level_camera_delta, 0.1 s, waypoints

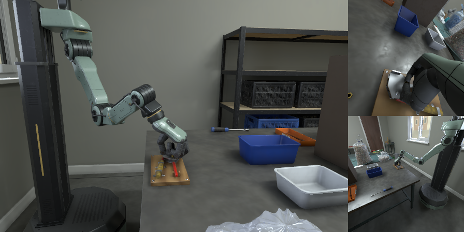R -1 332 754, -7 99 7, 97 9 -24, 0, tips 22 44 127, 25 68 130, 8 53 82, -13 48 73. Base. Camera 361, 0 22 98, 100 -1 0

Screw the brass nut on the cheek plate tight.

R498500500494558505500t502510496i502490495m500500496r500501497 B500500500
